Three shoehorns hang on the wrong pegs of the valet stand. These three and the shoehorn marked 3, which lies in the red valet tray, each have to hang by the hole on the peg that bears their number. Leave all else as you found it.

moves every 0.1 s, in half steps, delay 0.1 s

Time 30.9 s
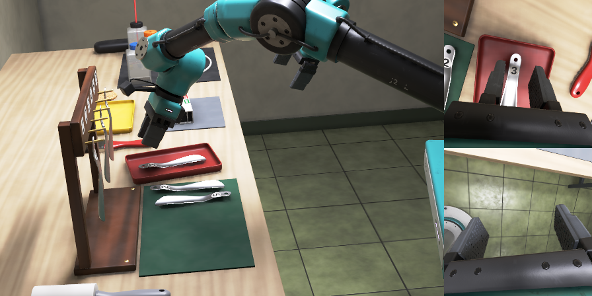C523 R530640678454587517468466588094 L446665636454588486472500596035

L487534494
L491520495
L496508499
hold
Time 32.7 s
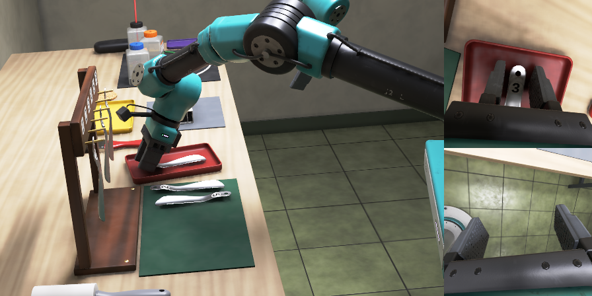C523 R530640678454587517468466588094 L444677635453588487473500596035

hold
hold
hold
hold
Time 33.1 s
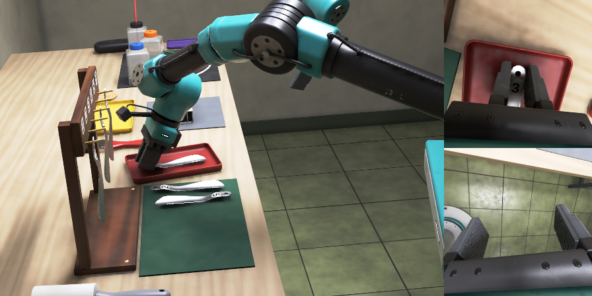C523 R530640678454587517468466588094 L444677635453588487473500596022

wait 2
L500494500
L500488500
L500476500
L500468500
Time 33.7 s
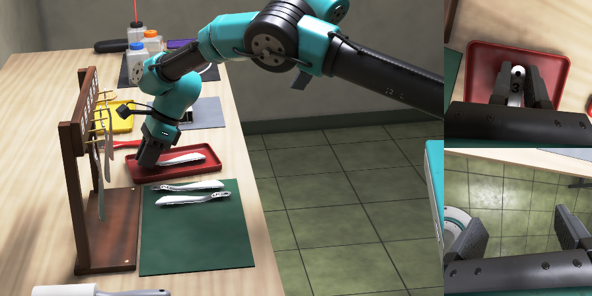C523 R530640678454587517468466588094 L444674635453587487473500596021

L502458494499500504500
L506456487499502510500
L509452474497502519500
L512454461494502526500
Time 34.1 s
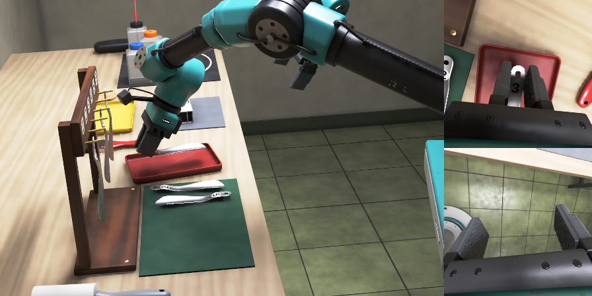C523 R530640678454587517468466588094 L445665632446583487474499597021

L517452452494504532500
L520454449494504535500
L520452446493504536500
L520452446490504536500
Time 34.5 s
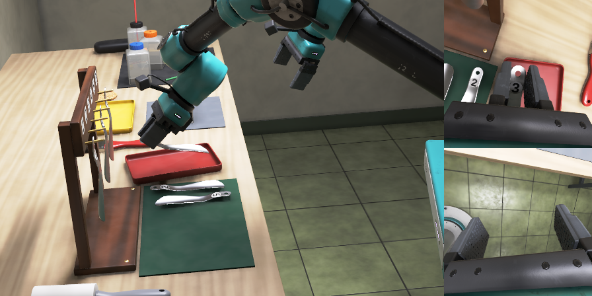C523 R530640678454587517468466588094 L449654621427566485478497597021

L518452445492502538500
L517452443492502538500
L514454441493504536500
L513452438493504539500
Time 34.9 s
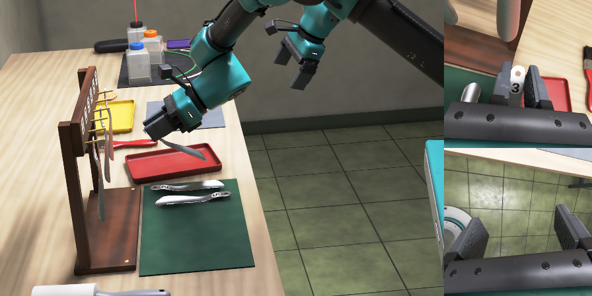C523 R530640678454587517468466588094 L453644608411543485482496598021

L510454435493502539500
L508454431492502538500
L507454427492504538500
L505454426493504539500
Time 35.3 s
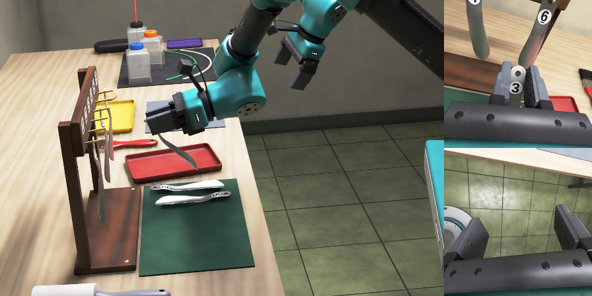C523 R530640678454587517468466588094 L454634594402516487486497599021

L505454423493504539500
L502456423495502537500
L500460426494502535500
L494464432494504532500
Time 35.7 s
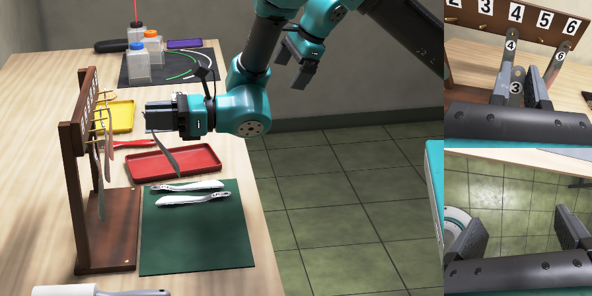C523 R530640678454587517468466588094 L455624577401489490490498599021

L485470440494502529500
L476478448495502525500
L473486461497502519500
L471490470498502514500
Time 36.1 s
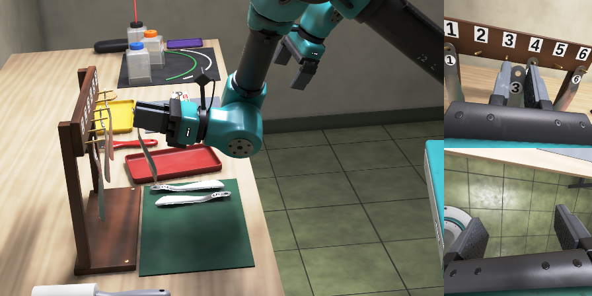C523 R530640678454587517468466588094 L450619566405470493492499600021

L476494482498500509500
L483498486499500504500
hold
hold
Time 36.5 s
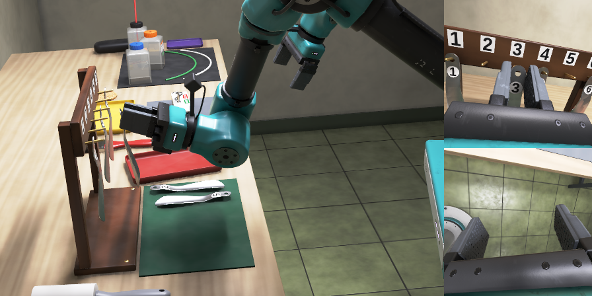C523 R530640678454587517468466588094 L446618563406466493493500600021

hold
L497498500
L493500499
L488500498
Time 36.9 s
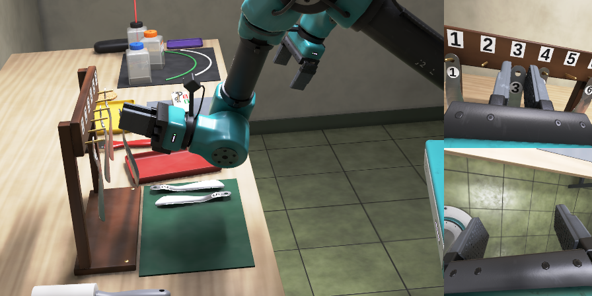C523 R530640678454587517468466588094 L446618563406466493493500600021

L484502497
L480502499
L477502499
L477502499
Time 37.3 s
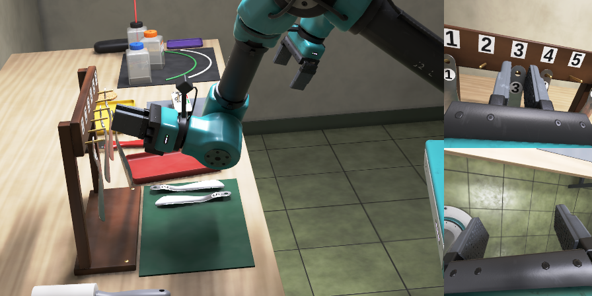C523 R530640678454587517468466588094 L442618563406466493493500600021

L479504498
L480504499
L484504500
L490504499
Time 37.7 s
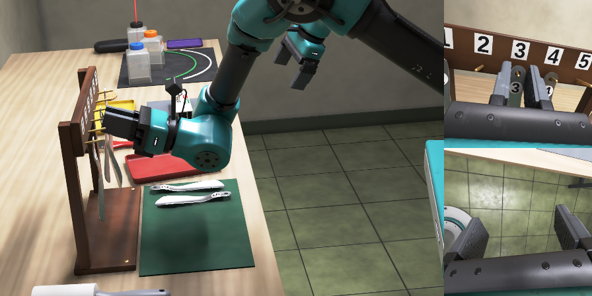C523 R530640678454587517468466588094 L438619563406466493493500600021

L494502498
hold
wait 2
L500500500499500502519
hold
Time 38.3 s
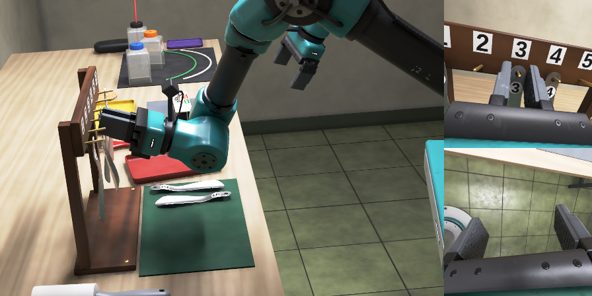C523 R530640678454587517468466588094 L437620562406466493493500600021

hold
hold
hold
hold
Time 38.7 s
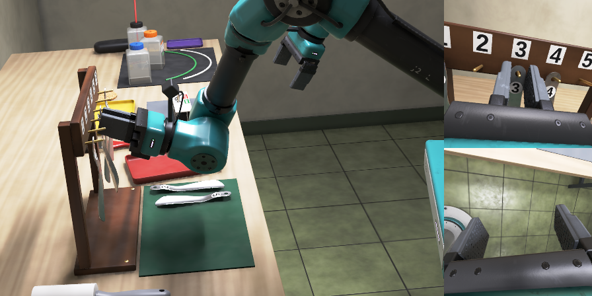C523 R530640678454587517468466588094 L437620562406466493493500600028

hold
hold
L502500501
L507500501
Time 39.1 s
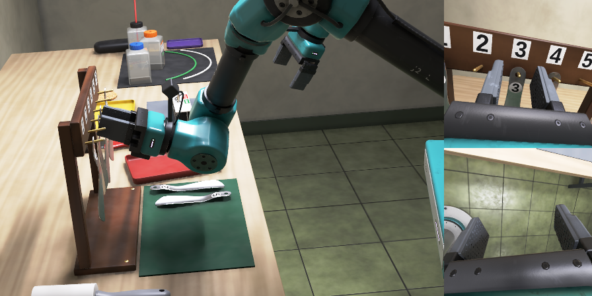C523 R530640678454587517468466588094 L437620562406466493493500600040

L517500501
L530500502
L539500504
L546498505501500498500
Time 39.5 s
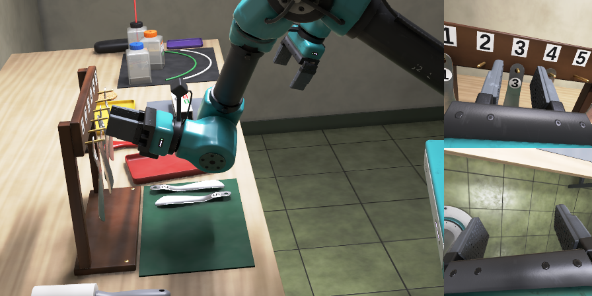C523 R530640678454587517468466588094 L443620563406466493493500600040

L559494505501500496500
L567486504501500490500
L577478505502500486500
L583472507503500481500
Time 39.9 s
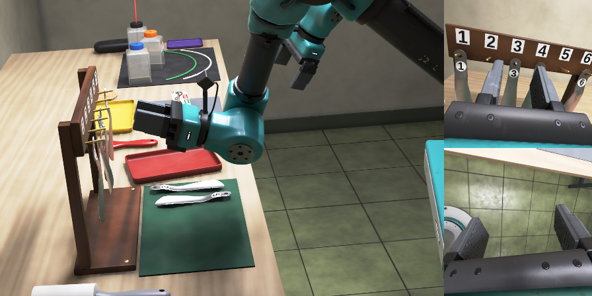C523 R530640678454587517468466588094 L457617564404472493493500600040

L577472508503500481500
L569476506501500483500
L547484503500498487500
L530488502501498493500
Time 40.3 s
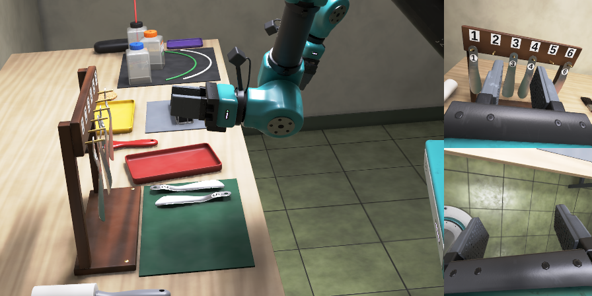C523 R530640678454587517468466588094 L472612565402484493493500600040

L514494502501500496500
L507498501
hold
hold
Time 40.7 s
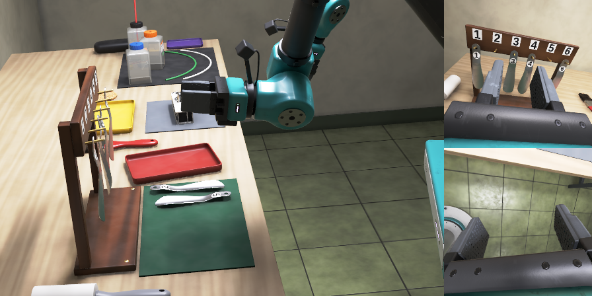C523 R530640678454587517468466588094 L474611565401486493493499600040

hold
hold
hold
hold
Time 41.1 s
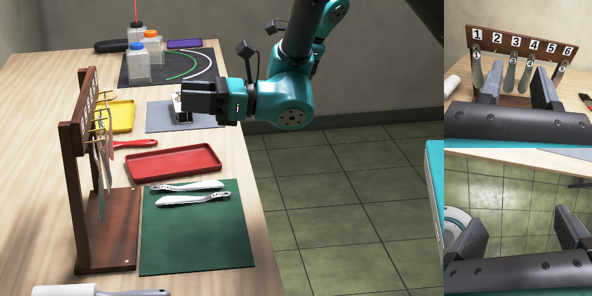C523 R530640678454587517468466588094 L474611565401486493493499600040

hold
hold
hold
hold
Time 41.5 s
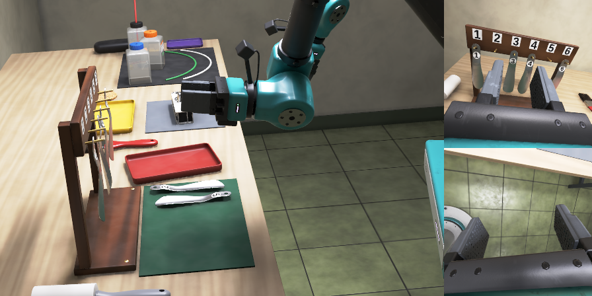C523 R530640678454587517468466588094 L474611565401486493493499600040

done
